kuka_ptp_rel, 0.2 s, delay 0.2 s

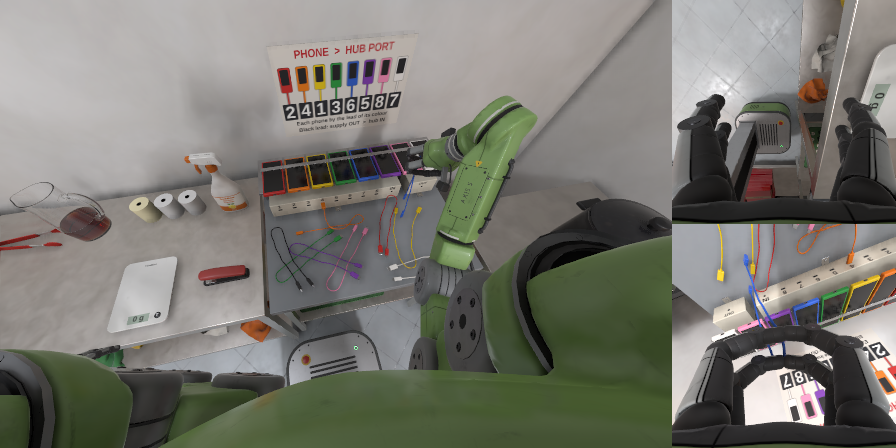R joints 28 -16 77 81 139 152 29, 509 -330 296, 53 11 -84, 20 95 25, 0, tips 17 -3 130, 18 5 131, -18 6 131, -18 -6 131. L joints 76 -27 75 64 122 145 -135, 172 555 89, 0 0 -100, 100 -3 0, 126, tips 18 74 147, 18 -74 147, -18 -74 147, -18 74 147. Torso joints 712. Base. Camera 99 -14 744, 52 -11 -85, -20 -98 0

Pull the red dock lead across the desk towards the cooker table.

; hold
